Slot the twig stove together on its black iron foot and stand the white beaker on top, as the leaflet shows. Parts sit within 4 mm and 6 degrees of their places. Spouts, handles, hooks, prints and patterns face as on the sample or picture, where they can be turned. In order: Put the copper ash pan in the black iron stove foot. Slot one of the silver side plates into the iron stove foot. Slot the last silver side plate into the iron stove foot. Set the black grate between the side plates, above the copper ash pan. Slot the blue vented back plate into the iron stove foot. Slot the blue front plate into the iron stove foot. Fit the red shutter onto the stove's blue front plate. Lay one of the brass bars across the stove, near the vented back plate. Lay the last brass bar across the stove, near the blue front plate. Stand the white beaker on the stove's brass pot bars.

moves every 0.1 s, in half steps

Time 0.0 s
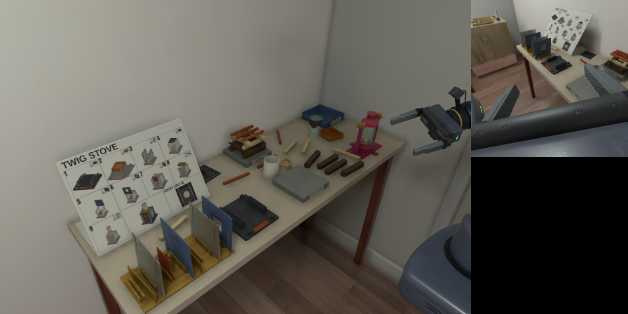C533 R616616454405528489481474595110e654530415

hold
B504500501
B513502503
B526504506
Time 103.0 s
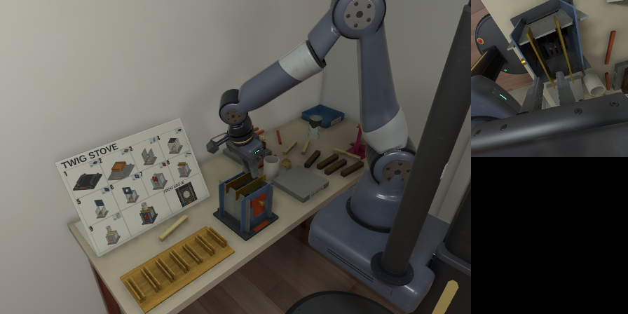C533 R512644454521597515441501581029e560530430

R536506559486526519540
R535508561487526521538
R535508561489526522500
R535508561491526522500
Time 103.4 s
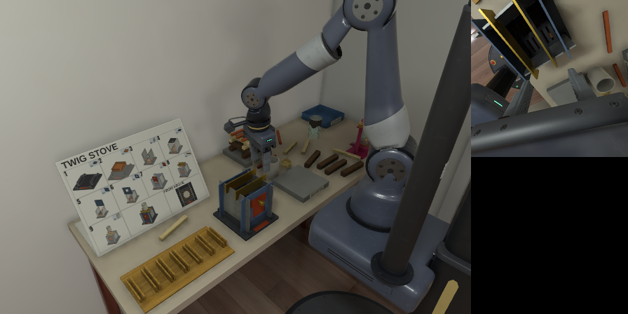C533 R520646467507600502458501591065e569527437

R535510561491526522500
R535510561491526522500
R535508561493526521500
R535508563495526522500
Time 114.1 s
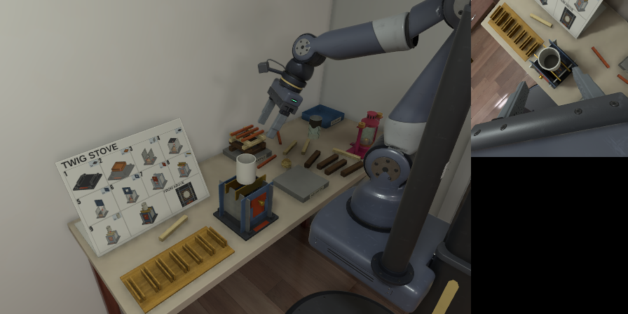C533 R520610456456589491480500598074e608524415

hold
hold
hold
hold
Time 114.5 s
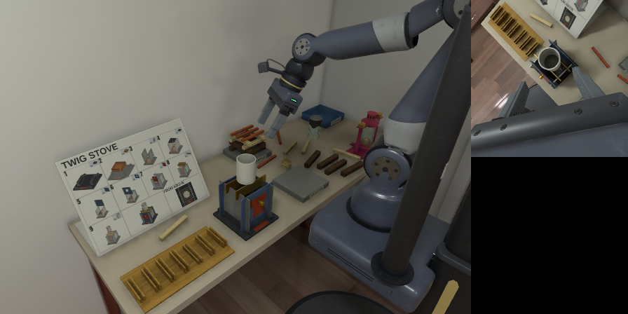C533 R520610457456589491480500598074e608524415

hold
hold
hold
hold
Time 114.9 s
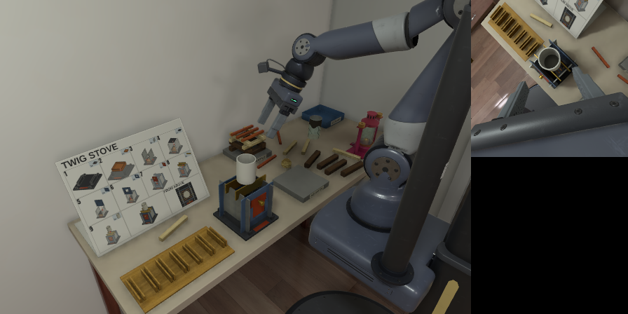C533 R520610457456589491480500598074e608524415

done
